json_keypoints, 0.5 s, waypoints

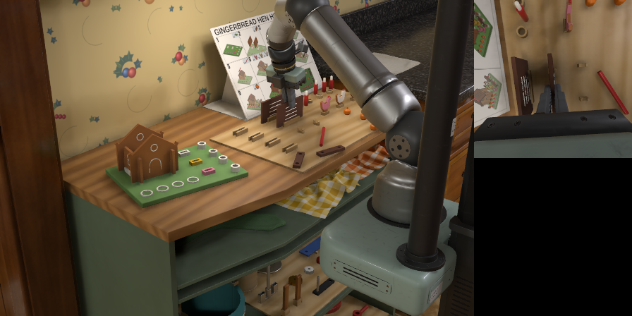R 599 -334 72, 0 -26 -97, -100 0 0, 6. Base. Camera -477 1139 748, 60 -68 -43, -75 -66 -1
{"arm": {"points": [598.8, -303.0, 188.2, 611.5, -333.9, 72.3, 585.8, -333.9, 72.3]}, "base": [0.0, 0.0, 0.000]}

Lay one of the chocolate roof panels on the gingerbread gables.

{"arm": {"points": [598.7, -303.0, 209.4, 608.9, -333.9, 93.5, 588.7, -333.9, 93.5]}}
